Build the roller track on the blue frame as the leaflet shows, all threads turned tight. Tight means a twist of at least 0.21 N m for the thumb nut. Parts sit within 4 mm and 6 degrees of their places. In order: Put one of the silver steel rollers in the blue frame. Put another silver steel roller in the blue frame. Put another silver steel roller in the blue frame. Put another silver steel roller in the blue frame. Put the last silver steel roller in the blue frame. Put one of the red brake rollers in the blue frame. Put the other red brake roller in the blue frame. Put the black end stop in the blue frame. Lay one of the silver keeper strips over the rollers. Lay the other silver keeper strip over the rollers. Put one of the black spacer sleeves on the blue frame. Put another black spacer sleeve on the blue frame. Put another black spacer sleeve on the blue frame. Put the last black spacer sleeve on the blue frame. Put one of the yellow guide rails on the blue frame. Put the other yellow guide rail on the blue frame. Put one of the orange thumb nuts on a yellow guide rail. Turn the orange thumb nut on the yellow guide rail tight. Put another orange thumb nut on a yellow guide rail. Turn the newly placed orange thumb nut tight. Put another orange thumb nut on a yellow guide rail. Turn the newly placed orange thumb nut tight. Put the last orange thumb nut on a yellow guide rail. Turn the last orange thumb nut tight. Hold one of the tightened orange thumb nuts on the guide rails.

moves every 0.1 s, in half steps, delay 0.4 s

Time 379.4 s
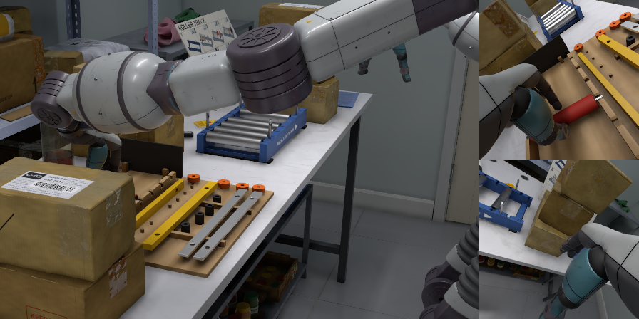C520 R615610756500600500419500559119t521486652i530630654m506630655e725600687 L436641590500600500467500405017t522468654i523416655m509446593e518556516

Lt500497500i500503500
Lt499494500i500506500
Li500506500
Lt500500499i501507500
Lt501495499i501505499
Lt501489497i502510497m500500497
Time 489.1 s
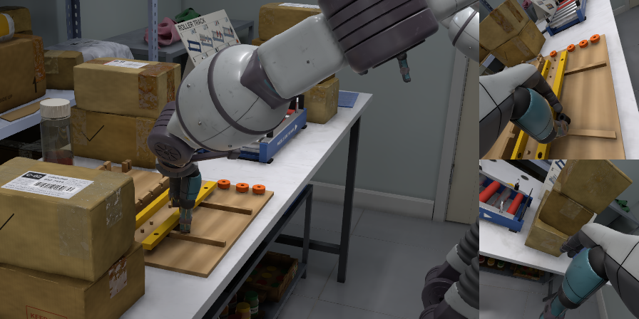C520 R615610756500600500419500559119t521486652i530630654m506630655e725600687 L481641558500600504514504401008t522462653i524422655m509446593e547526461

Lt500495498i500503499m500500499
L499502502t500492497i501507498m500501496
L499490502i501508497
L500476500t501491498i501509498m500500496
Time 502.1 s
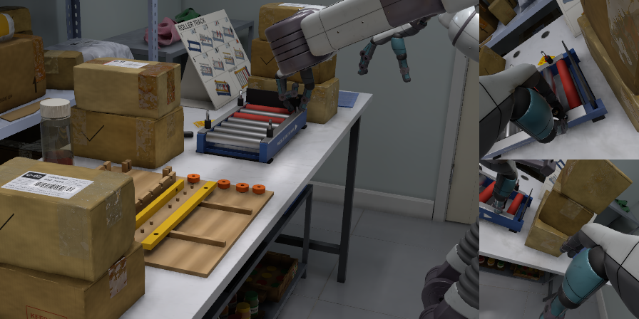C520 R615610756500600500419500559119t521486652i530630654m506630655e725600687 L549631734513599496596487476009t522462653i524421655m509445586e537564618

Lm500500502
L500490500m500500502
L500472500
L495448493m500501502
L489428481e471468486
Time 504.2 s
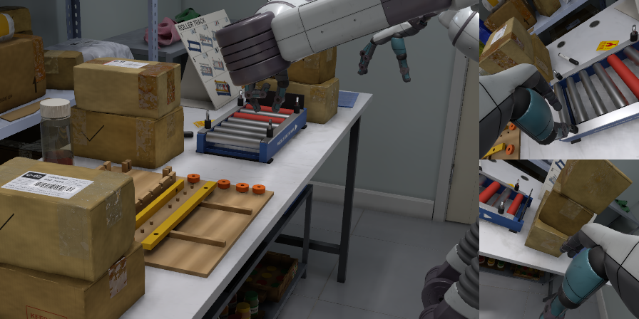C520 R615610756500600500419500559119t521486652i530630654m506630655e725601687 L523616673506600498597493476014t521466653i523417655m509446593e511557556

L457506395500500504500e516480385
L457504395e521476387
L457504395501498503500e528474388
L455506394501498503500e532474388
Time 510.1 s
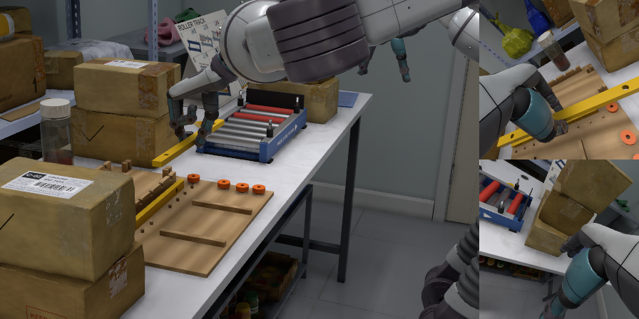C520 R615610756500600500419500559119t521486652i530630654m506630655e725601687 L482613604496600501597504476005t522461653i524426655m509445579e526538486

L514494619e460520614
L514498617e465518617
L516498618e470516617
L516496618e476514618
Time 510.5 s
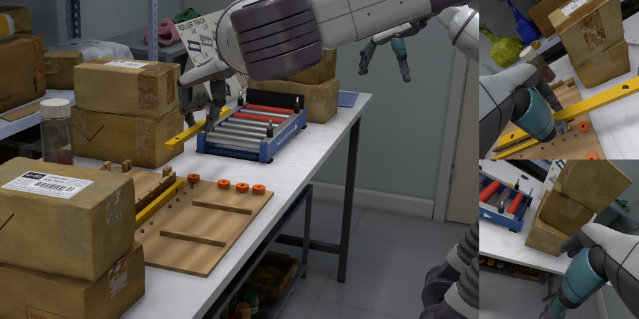C520 R615610756500600500419500559119t521486652i530630654m506630655e725600687 L485612629496600501597504475005t522461653i524426655m509445579e515542508

L514496619e483514617
L514494619500502500500e489510618
L514496617e496508619
L516496618e501508617
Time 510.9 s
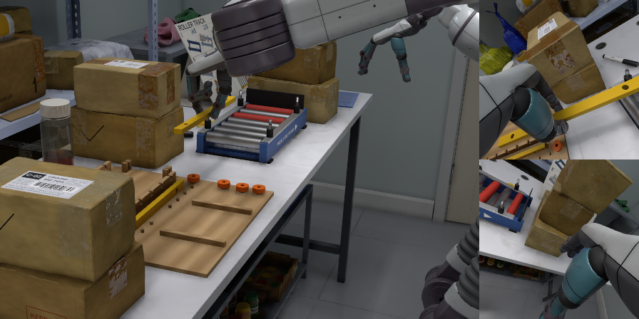C520 R615610756500600500419500559119t521486652i530630654m506630655e725601687 L489611653496600501597504475005t522461653i524426655m509445579e509546532

L515494620e507504618
L514498619e513504616
L514496619e518502615
L514498617e523500615
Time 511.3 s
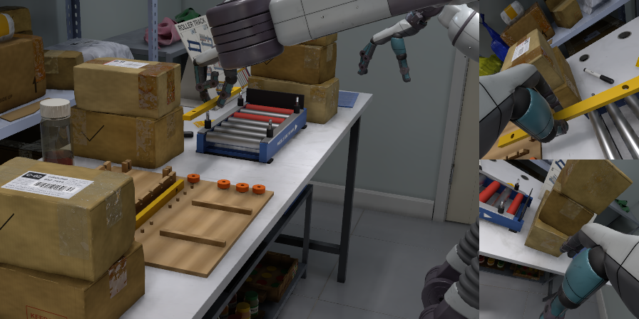C520 R615610756500600500419500559119t521486652i530630654m506630655e725600687 L492611677497600501597503475005t522461653i524426655m509445579e508548557

L515504611e528500608
L512516600e532506597
L508530576e531514572
L504540545e524520541
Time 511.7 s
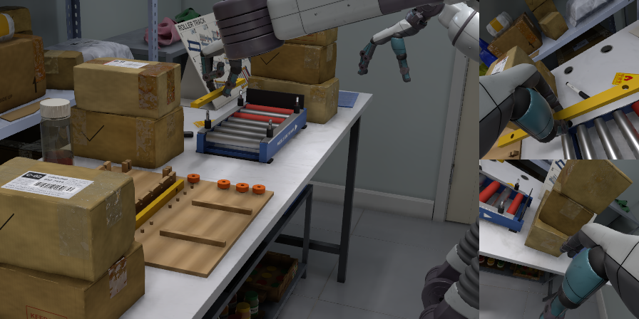C520 R615610756500600500419500559119t521486652i530630654m506630655e725600687 L495610701497600500597503475005t522461653i524426655m509445579e511548581

L501534516e512516515
L499518502
hold
hold
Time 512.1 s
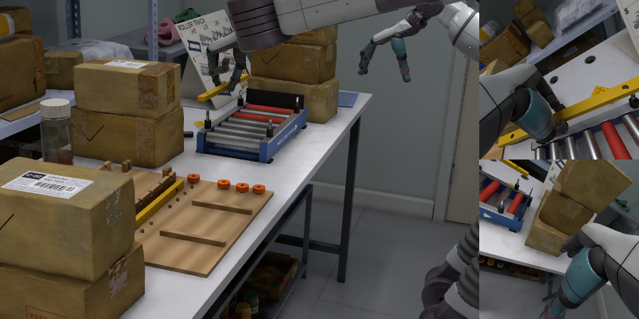C520 R615611757500600500419500559119t521486652i530630654m506630655e725600687 L498614720497600500597503475005t522461653i524426655m509445579e518550597

L500502500
L501508498502502501500
L500520496504502500500
L498526495
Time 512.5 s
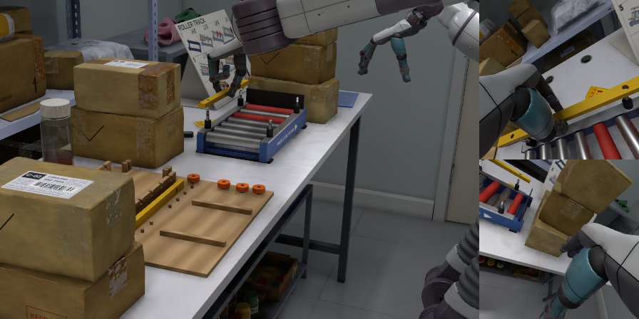C520 R615610756500600500419500559119t521486652i530630654m506630655e725601687 L498617721497600501597503475005t522461653i524426655m509445579e518551598

L497522496503500499500
L500512500
hold
hold
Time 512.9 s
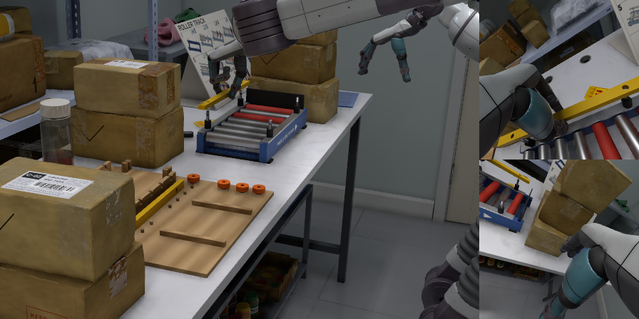C520 R615610756500600500419500559119t521486652i530630654m506630655e725601687 L498620721497600503596504474005t522461653i524426655m509445579e518553596

hold
L498504499
L498508499
L500510500
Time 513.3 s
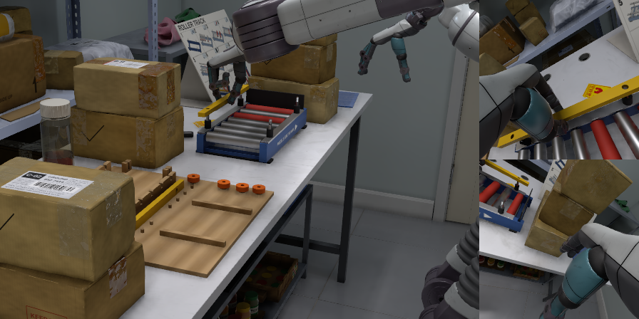C520 R615610756500600500419500559119t521486652i530630654m506630655e725601687 L498622721497600503596504474005t522461653i524426655m509445579e519554596

L500510500
L500512500
L500512500
L500512500
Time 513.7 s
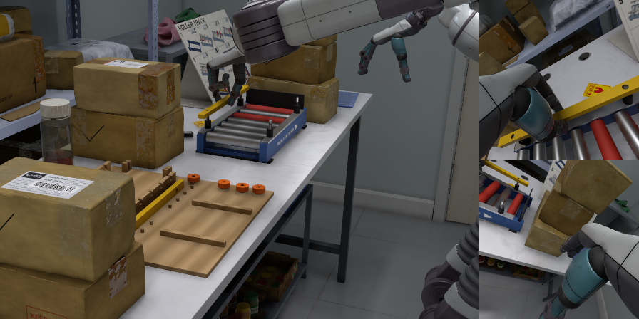C520 R615610756500600500419500559119t521486652i530630654m506630655e725601687 L497623720497600503596504474005t522461653i524426655m509445579e519555596

L500512500
L500510500
hold
hold
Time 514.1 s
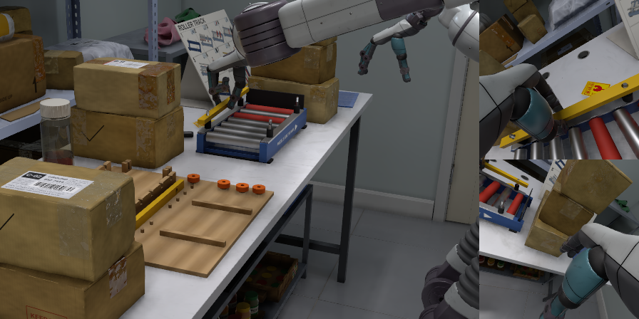C520 R615610756500600500419500559119t521486652i530630654m506630655e725601687 L497626721497600503596504474005t522461653i524426655m509445579e519556596

L500508500498498499500
Lt502491498m500499499
hold
hold
L500504500
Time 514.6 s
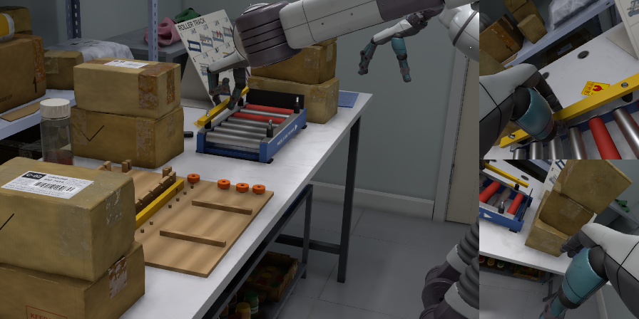C520 R615610756500600500419500559119t521486652i530630654m506630655e725600687 L497626721497600504596504474005t521461653i524426655m509445579e520557596

L500500500e497492501
L499500502
hold
L499504502
L500504500
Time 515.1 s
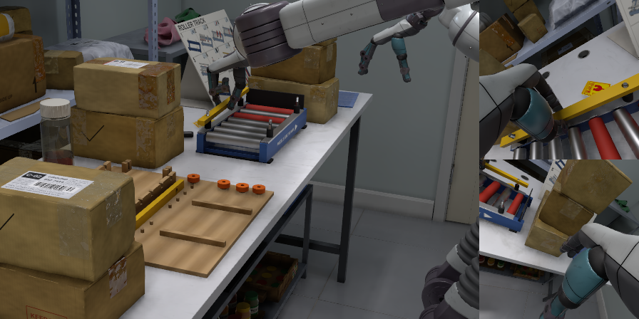C520 R615610756500600500419500559119t521486652i530630654m506630655e725601687 L497626721497600503597504475006t522461653i524426655m509444578e520556596

L500504500
L500504500
hold
hold
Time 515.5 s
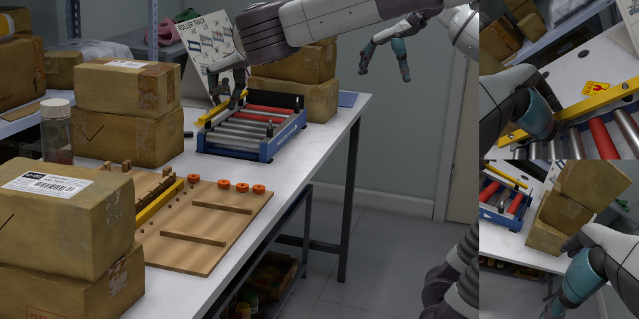C520 R615610756500600500419500559119t521486652i530630654m506630655e725600687 L497627721497600503597504475006t522461653i524426655m509444578e520556597

hold
Lt501492498i501507498
Lt500497499i500502499
Lt500501500i500499500
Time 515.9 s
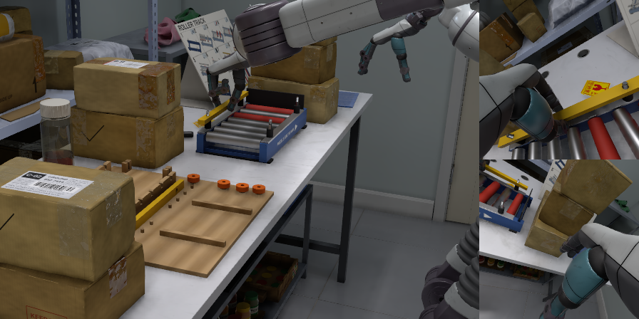C520 R615610756500600500419500559119t521486652i530630654m506630655e725600687 L497627721497600503597504475006t522461653i524425655m509444578e520556597

hold
Lt500501500
Lt500501500i500499500
Lt500503500i499497500
Lt500506500i499492500m500502503
Lt500505500i499494500m500501505
Lt500502500m500501510
L500498500t500499500
L499482497m500500505
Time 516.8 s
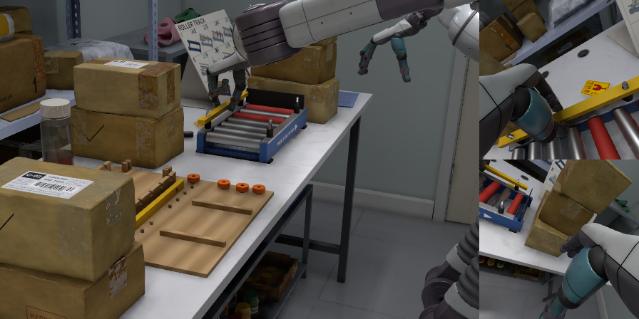C520 R615610756500600500419500559119t521486652i530630654m506630655e725600687 L497627721497600503597504475011t521464653i523422655m509444578e520556597

L499462493m500500503
L496442473m500500503
L493438447e467468445
L489458416499500502500m500500503e462476416
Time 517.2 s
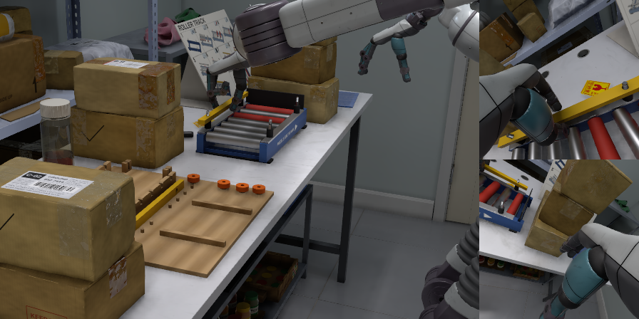C520 R615610756500600500419500559119t521486652i530630654m506630655e725600687 L497627721497600503597504475016t521468653i523417655m509446587e520556597

L486482394501500503500e467490398
L486506383e475504386
L484510382499500502500e480502384
L485514385499500502500e485502387
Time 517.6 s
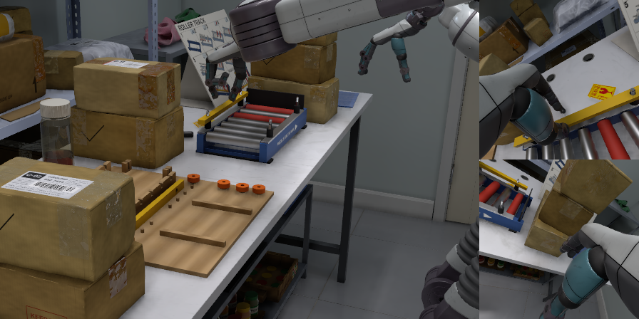C520 R615611757500600500419500559119t521486652i530630654m506630655e725600687 L497617716497600503597504475015t521467653i523417655m509446591e516552591

L483514384499498502500e490500387
L477510385501498503500e494494387
L476508384e502492386
L475506386499500502500e505490388
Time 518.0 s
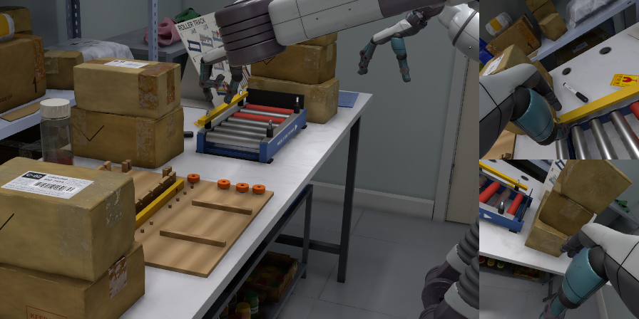C520 R615610756500600500419500559119t521486652i530630654m506630655e725601687 L493616691494600504596507475015t521467653i523417655m509446592e509551563

L473504385500500504500e511488389
L472506387500500504500e516486389
L472504387500498504500e520484389
L472504387e526482392
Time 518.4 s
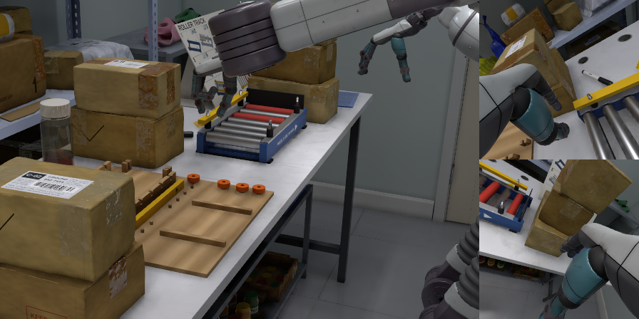C520 R615610756500600500419500559119t521486652i530630654m506630655e725601687 L489618670492600505596509475015t521467653i523417655m509446592e509550545

L473506385501498503500e530482392
L472504387500500504500e536478395
L475506386500500504500e541480397
L472502387e546476400
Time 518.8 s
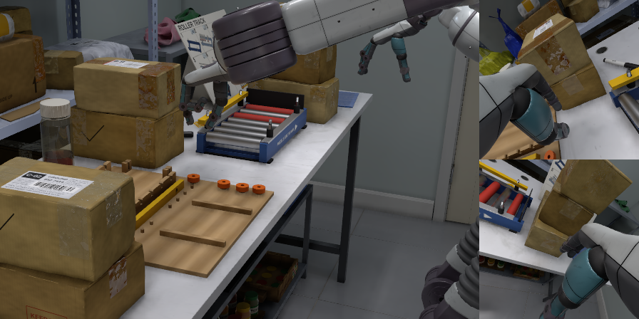C520 R615610756500600500419500559119t521486652i530630654m506630655e725601687 L483618647489599505596512476015t521467653i523417655m509446592e512548523

L474506388501498503500e549476404
L474506388e552476407
L474506388501500503500e554474411
L472506387500500504500e558474417
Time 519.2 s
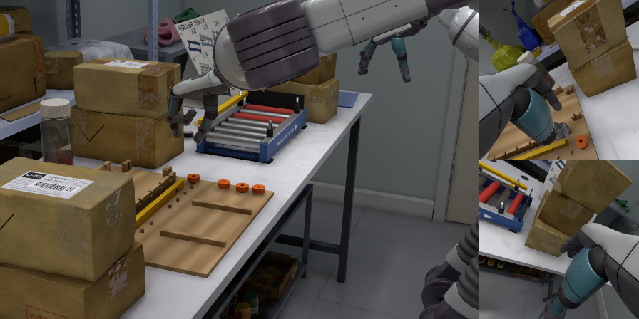C520 R615610756500600500419500559119t521486652i530630654m506630655e725601687 L477619624485599505596515476015t521467653i523417655m509446592e519544501

L471510389e557472423
L475532400501498503500e550488440
L480554416e541502458
L489560447e523514480
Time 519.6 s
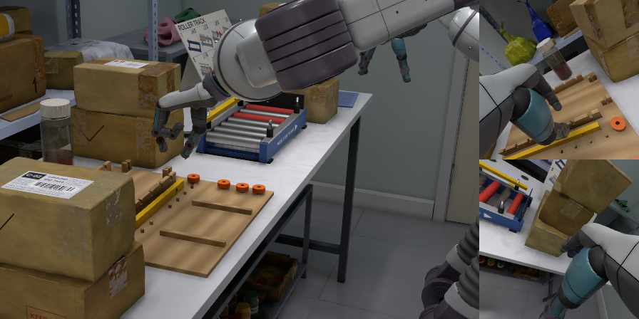C520 R615611756500600500419500559119t521486652i530630654m506630655e725601687 L472621601484599506596517477015t521467653i523417655m509446592e529539482

L493554474e508516497
L498536495
hold
hold
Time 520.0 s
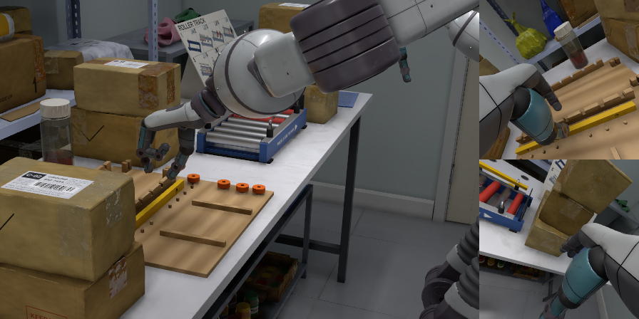C520 R615610756500600500419500559119t521486652i530630654m506630655e725600687 L466628579482598506595519477015t521467653i523417655m509446592e541536468

hold
L500510500t500499500i500503500
L497520501i500504499
L497526501499500502500t500495499i501507498m500500498
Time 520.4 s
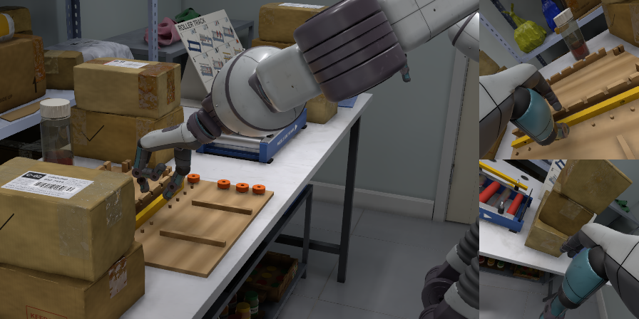C520 R615610756500600500419500559119t521486652i530630654m506630655e725601687 L465634578482598506595519478015t521467653i523417655m509446592e541538469

L497522501t500498500i500501500m500500501
L499520502t500498500i500502500m499500500
L497516501502500501500t500496499i500504499m500500498
L500516500t500500501i500499500m500499500
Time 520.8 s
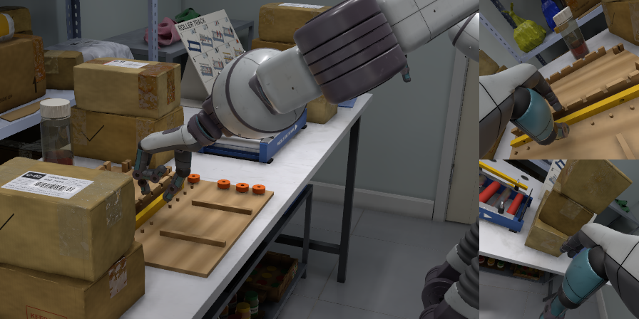C520 R615610756500600500419500559119t521486652i530630654m506630655e725600687 L465636578481598506595519478013t521466653i523420655m509446592e540540470

L500514500t500501500
L503508499m500500502
L505504498t500501500
hold
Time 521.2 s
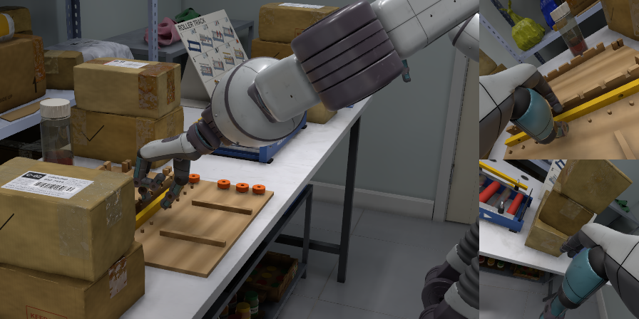C520 R615610756500600500419500559119t521486652i530630654m506630655e725600687 L465640578481598506595520478007t522462653i524424654m509446591e540542471

hold
L498504499
L497508501
L497508501
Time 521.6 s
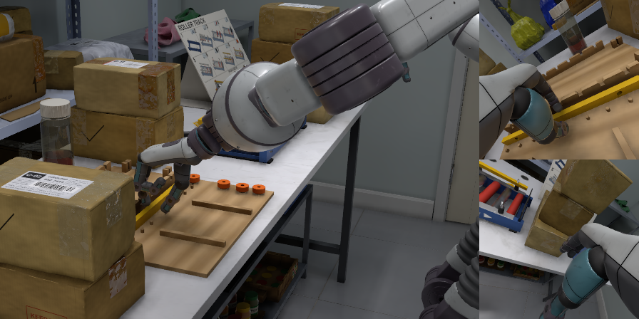C520 R615610756500600500419500559119t521486652i530630654m506630655e725600687 L465641578480598507595521478011t521464653i523420655m509446593e541543471

L500508500
hold
L500502500
hold
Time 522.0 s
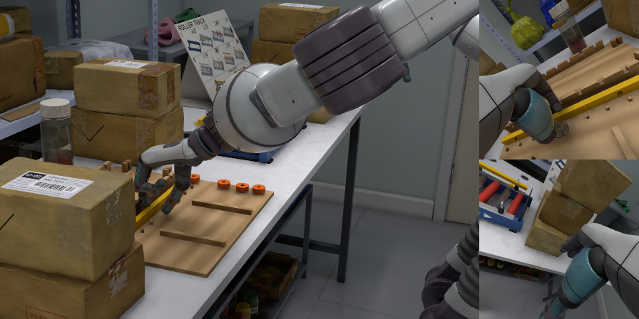C520 R615610756500600500419500559119t521486652i530630654m506630655e725601687 L465642578480598507595521478011t521464653i523420655m509446593e540543471

hold
L497500501t500496500i500503500
Lt500495500i500504500
L497500501t500495500i500505500
L497500501t500496500i501505500
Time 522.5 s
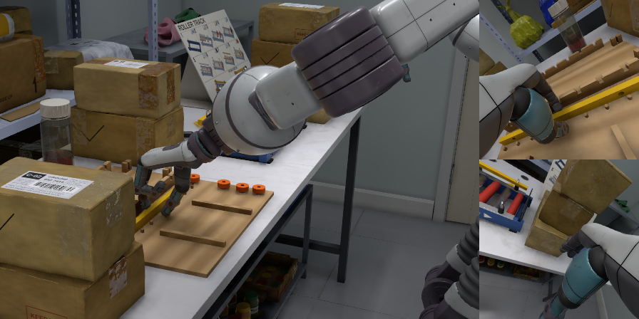C520 R615610756500600500419500559119t521486652i530630654m506630655e725601687 L465643578480598507595521478011t521464653i523420655m509446593e540544471

L497500501t500496500i501505500
Lt500496500i501505500
Lt500496500i501505500
Lt500498499i500503499
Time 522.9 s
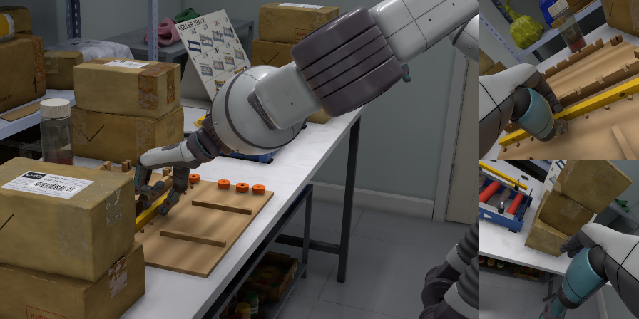C520 R615610756500600500419500559119t521486652i530630654m506630655e725601687 L465643578480598507595520478004t522459653i524424655m509446593e540544471

Lt501494498i501506498m500500497
Lt501491497i501509497m500501496
Li501508497
Lt500490497i501509497m500500496
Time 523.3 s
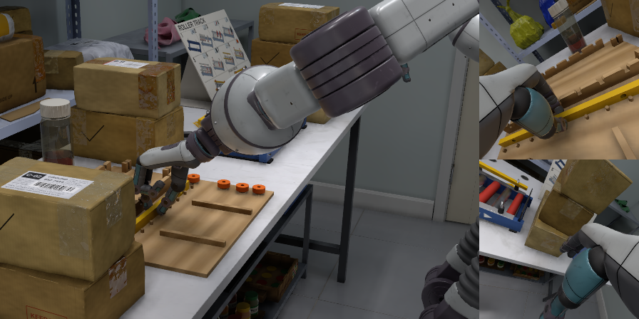C520 R615610756500600500419500559119t521486652i530630654m506630655e725600687 L464643578480598507595521478000t522457654i524428656m509446593e540544472

Lm500500496
Lt501490497m500500496
Lm500500496
hold
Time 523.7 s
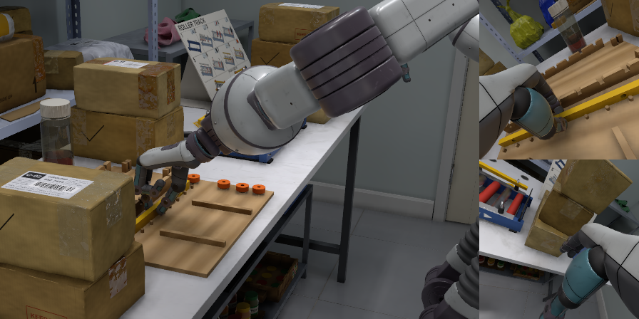C520 R615610756500600500419500559119t521486652i530630654m506630655e725601687 L464643578480598507595521478000t522456653i524429655m509447589e540544472

Lm500500496
L500498500
L500488500m500499497e496488498
L503478499
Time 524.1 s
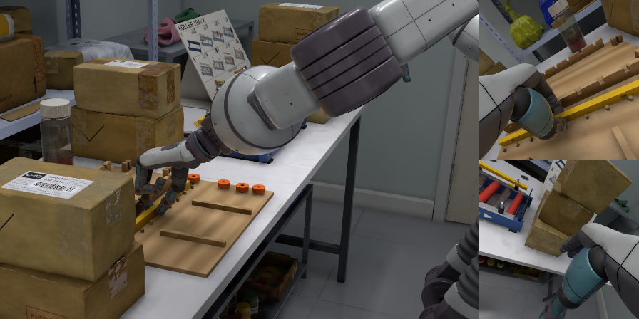C520 R615610756500600500419500559119t521486652i530630654m506630655e725601687 L464643578480598507595521478000t521456653i524429655m509446584e540544472

L509468496503500508500
L519468494505500516500m500499498
L530478489509498527500
L538488488512498533500
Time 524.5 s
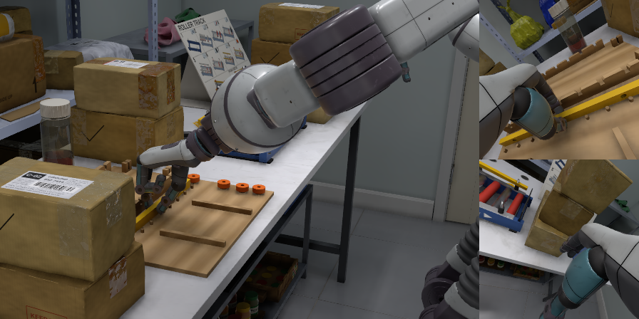C520 R615610756500600500419500559119t521486652i530630654m506630655e725601687 L464641578480598507595521478000t521456653i524429655m509445580e540542471

L541498485512500538500
L539502486514500539500e536530482
L538506488514500539500e530532489
L537508489514500539500e527534496
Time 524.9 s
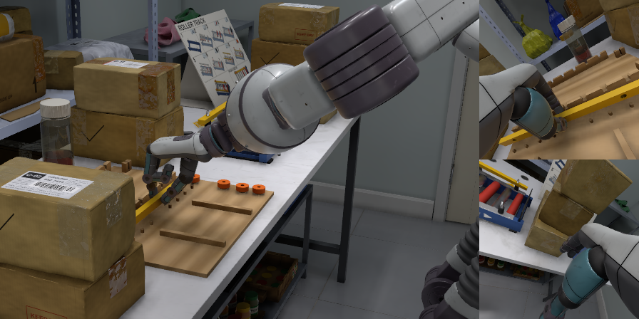C520 R615610756500600500419500559119t521486652i530630654m506630655e725601687 L468636577468594511592534480000t521456653i524429655m509444578e544543467

L538508488512500538500
L539508486512498538500
L541516485512498538500
L539518489513500536500
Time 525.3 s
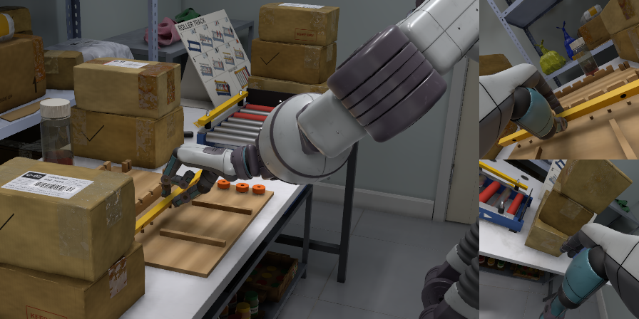C520 R615610756500600500419500559119t521486652i530630654m506630655e725601687 L475636574445581519580558484000t521456653i524429655m509444578e552548463

L531524491510500525500
L520524497506500514500
L508522497
L503520499
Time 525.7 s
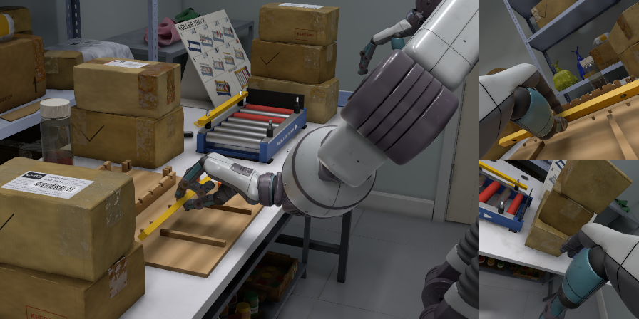C520 R615610756500600500419500559119t521486652i530630654m506630655e725600687 L482637571426562525562578491000t521456653i524429655m509444578e557556463

L500512500
hold
hold
L501500498t501493498i501507498
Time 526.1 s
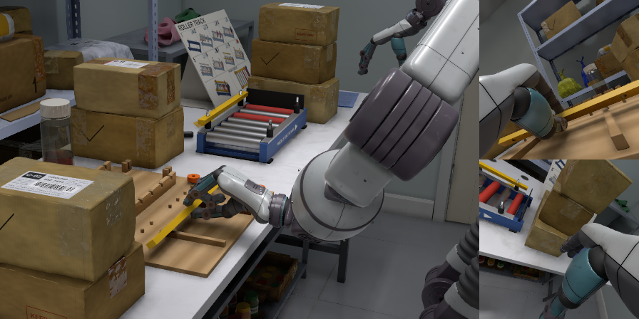C520 R615610756500600500419500559119t521486652i530630654m506630655e725600687 L486641571421554527555583495000t521456653i524429655m509444578e559563466

L501498498t500498499i500502499
L503494499t500501500i500499500
L504492500
L505492498i500499500e495492497
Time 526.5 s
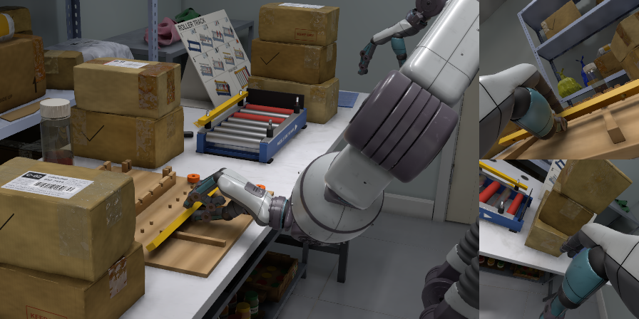C520 R615610756500600500419500559119t521486652i530630654m506630655e725600687 L486642571421554527555583494000t521456653i524429655m509444578e559563466

L506494496t500501500i500499500
L508494497t500503500i499497500
L508494497t500507500i499492500m500502503
L511498496t500507500i499492500m500501505
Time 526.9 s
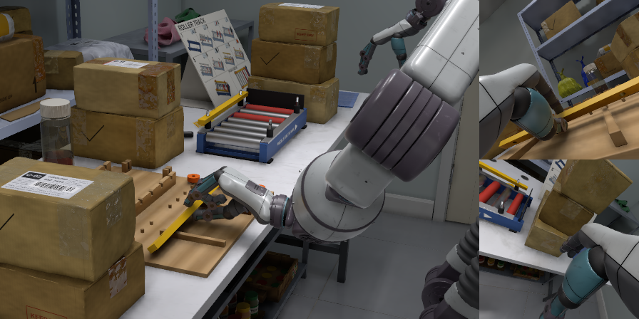C520 R615610756500600500419500559119t521486652i530630654m506630655e725600687 L486640570421554527555583494002t521458653i524427655m509444578e559563465

L511500496m500501510
L513498497
L511496496498500499500m500500505
L504488497496500487500m500500503
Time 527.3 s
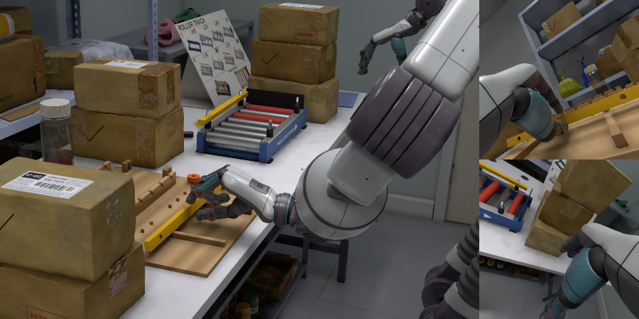C520 R615610756500600500419500559119t521486652i530630654m506630655e725601687 L488639570421554527555583494008t521462653i523422655m509445580e559561464

L496482500491500473500m500500503
L491478500489500465500
L492484503488502462500m500500503
L490484502488502462500
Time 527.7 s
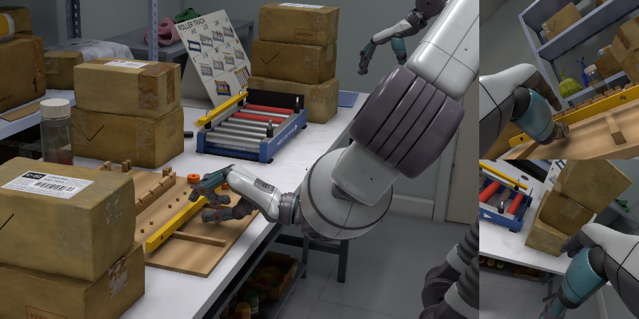C520 R615610756500600500419500559119t521486652i530630654m506630655e725601687 L490639569421555527556583494013t521465653i523418655m509446588e560561463

L488486501488502462500e491450487
L486486502488502462500e487452491
L485488503488502462500
L487492504488502462500
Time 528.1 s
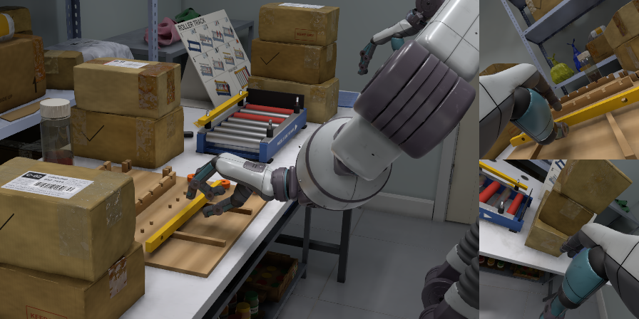C520 R615610756500600500419500559119t521486652i530630654m506630655e725601687 L489636569437574522574566487013t521466653i523418655m509446592e560552459

L483492503487500464500
L483490503487500464500
L482490504488502462500
L480492503488502462500
